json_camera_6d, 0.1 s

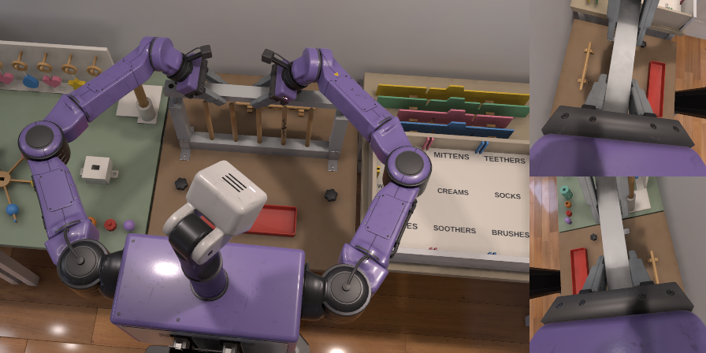R -17 -207 1539, -66 24 71, 9 -92 39, 39. L -114 -214 1544, 67 34 66, -8 92 -39, 39. Base. Camera 1648, -1 -39 -92
{"right": {"position": [-0.017, -0.207, 1.539], "rotation": [-0.746, -0.317, -0.586, 0.087, -0.918, 0.387], "gripper": 0.039}, "left": {"position": [-0.114, -0.214, 1.544], "rotation": [0.739, -0.207, -0.641, -0.084, 0.916, -0.392], "gripper": 0.039}, "base": [0.000, 0.000, 0.000]}

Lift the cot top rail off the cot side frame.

{"right": {"position": [-0.018, -0.207, 1.537], "rotation": [-0.745, -0.313, -0.589, 0.078, -0.918, 0.389], "gripper": 0.020}, "left": {"position": [-0.113, -0.216, 1.542], "rotation": [0.737, -0.212, -0.641, -0.076, 0.917, -0.391], "gripper": 0.020}, "base": [0.000, 0.000, 0.000]}
